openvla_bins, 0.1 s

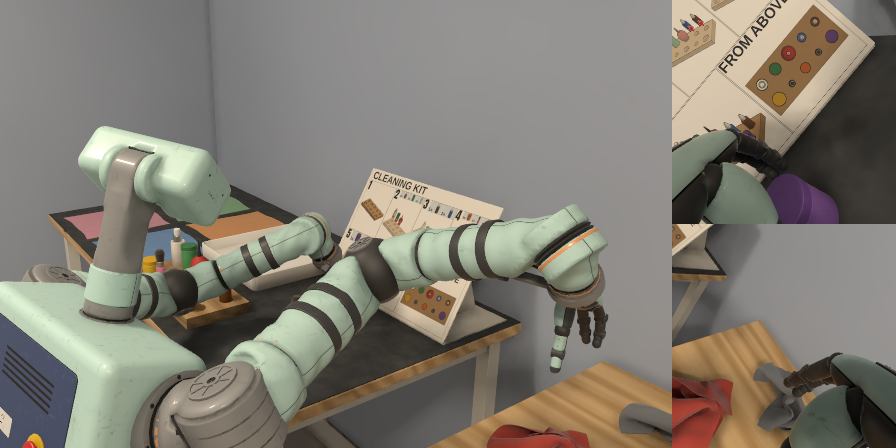R 308 165 863, 0 95 31, 70 -22 68, 81, tips 13 -10 103, 18 89 104, 3 90 105. L 34 174 1440, 0 95 31, -86 16 -49, 68, tips 13 1 104, 17 -79 105, 3 -80 105. Base. Camera 1461, 0 -95 -32

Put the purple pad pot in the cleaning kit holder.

128 128 128 128 128 128 255 128 128 128 128 128 128 128 128 128 127 128 128 128 128 128 183 128 128 128 128 128 128 128 128 128 128 128 128
